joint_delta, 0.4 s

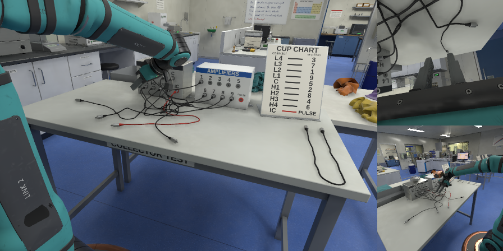R joints 13 -9 115 50 82 -107, 571 55 124, 12 75 -65, -99 14 -2, 27. Camera -182 -386 364, 86 26 -43, 30 -95 3

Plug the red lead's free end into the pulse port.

R511524517410700278500
